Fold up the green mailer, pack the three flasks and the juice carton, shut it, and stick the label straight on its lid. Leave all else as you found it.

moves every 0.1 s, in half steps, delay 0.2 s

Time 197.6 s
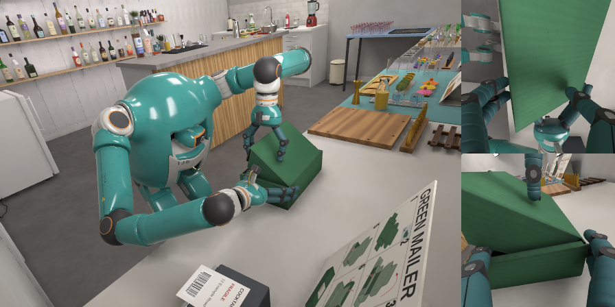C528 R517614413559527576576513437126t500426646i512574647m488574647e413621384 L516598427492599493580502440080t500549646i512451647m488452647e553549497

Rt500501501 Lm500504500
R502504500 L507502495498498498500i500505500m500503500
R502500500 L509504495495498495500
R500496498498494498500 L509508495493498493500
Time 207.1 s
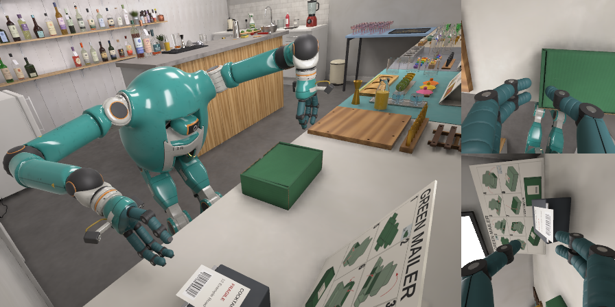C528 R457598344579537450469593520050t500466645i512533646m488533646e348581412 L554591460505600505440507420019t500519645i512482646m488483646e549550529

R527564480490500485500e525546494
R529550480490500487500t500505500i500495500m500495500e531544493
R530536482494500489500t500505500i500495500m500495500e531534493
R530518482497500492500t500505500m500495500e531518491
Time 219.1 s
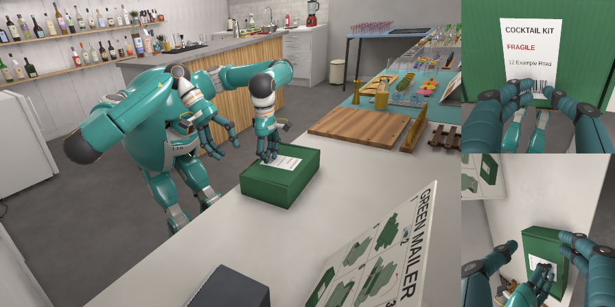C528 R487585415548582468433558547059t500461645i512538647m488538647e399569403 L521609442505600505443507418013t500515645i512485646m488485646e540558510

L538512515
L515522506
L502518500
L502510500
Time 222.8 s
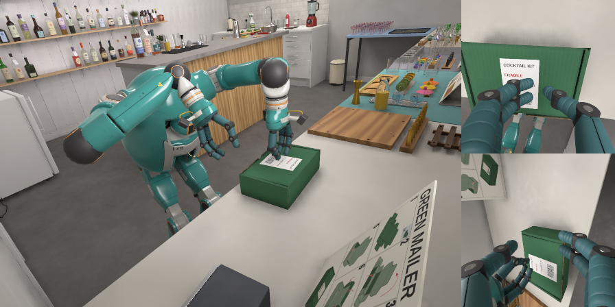C528 R487585415548582468433558547059t500461645i512538647m488538647e399569403 L528600429505600505443507418013t500516646i512485646m488485646e529554499

L547458586t500517500i500483500m500483501e560468578
L544460585e548456584
L544458583m500494500
L544458583502500500500
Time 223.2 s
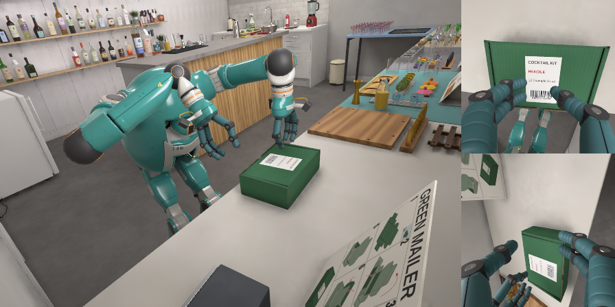C528 R487585415548582468433558547059t500461645i512538647m488538647e399569403 L536593444505600505443507418043t500531646i512471647m488471647e541548516

L544458583e526468579
L544458583e520466580
L544458583e519482578
L541462577e512480571
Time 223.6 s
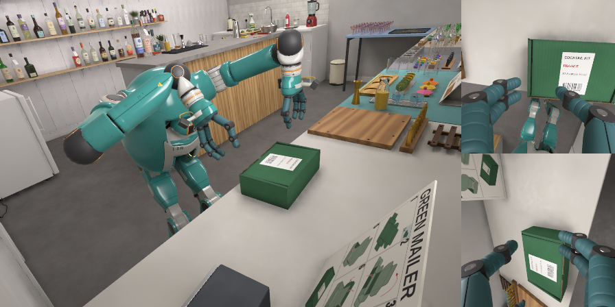C528 R487585415548582468433558547059t500461645i512538647m488538647e399569403 L544585460505600505443507418050t500534646i512467646m488467647e547543529

L527478547
L508494515
hold
hold
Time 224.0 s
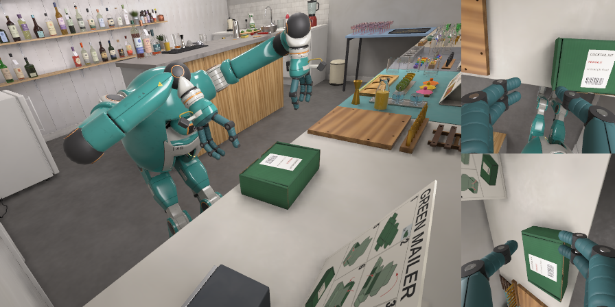C528 R487585415548582468433558547059t500461645i512538647m488538647e399569403 L552577475505600505443507418050t500534646i512467646m488467647e549539544

L500500500
hold
hold
hold
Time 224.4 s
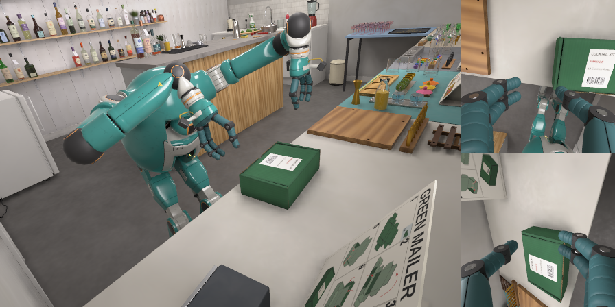C528 R487585415548582468433558547059t500461645i512538647m488538647e399569403 L552577475505600505443507418050t500534646i512467646m488467647e549539544

hold
hold
hold
hold
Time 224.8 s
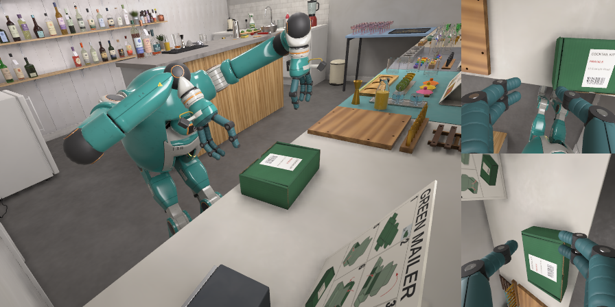C528 R487585415548582468433558547059t500461645i512538647m488538647e399569403 L552577475505600505443507418050t500534646i512467646m488467647e549539544

hold
hold
hold
hold
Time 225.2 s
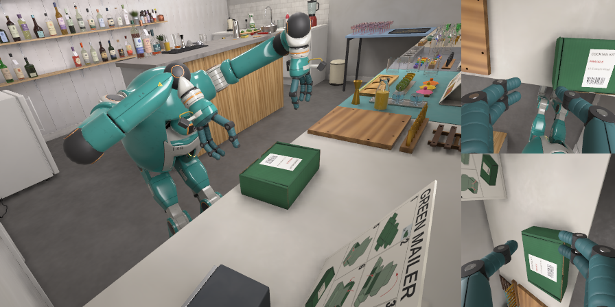C528 R487585415548582468433558547059t500461645i512538647m488538647e399569403 L552577475505600505443507418050t500534646i512467646m488467647e549539544

done
